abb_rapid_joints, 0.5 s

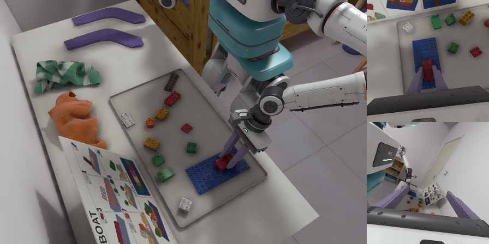R joints 21 26 34 125 -63 98 -47, 347 -195 396, 21 97 -7, 91 -17 38, 128. L joints 21 99 -54 133 -129 45 54, 354 390 43, 39 0 -92, -1 -100 0, 30. Torso joints 336. Base. Camera 668 667 814, -28 -50 -82, -88 48 0
T_ROB_R: MoveAbsJ [20.8,25.6,33.5,124.9,-62.6,98.0,-46.6], vmax, fine, tool0;
T_ROB_R: g_MoveTo 128.0;
T_ROB_L: MoveAbsJ [20.7,98.9,-53.9,133.0,-128.6,45.1,54.3], vmax, fine, tool0;
T_ROB_L: g_MoveTo 30.3;
Set_torso [336.3];
Set_base [0.0,0.0,0.0];

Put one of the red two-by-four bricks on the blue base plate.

T_ROB_R: MoveAbsJ [20.9,25.6,33.4,124.9,-62.7,97.9,-46.6], vmax, fine, tool0;
T_ROB_L: MoveAbsJ [19.8,97.5,-55.1,131.8,-131.2,44.3,55.3], vmax, fine, tool0;
T_ROB_L: g_MoveTo 0.1;
